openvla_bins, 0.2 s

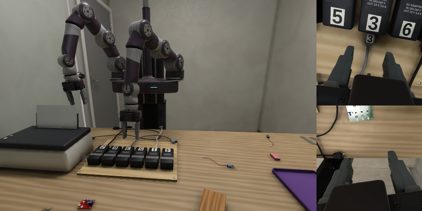R -445 -18 857, 10 93 34, -99 11 0, 60. L -131 146 735, -1 100 8, -99 -2 12, 50. Base. Camera 396, -2 -97 -24

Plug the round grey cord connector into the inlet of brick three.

128 128 128 128 128 128 162 134 103 133 130 124 125 135 128 128 128
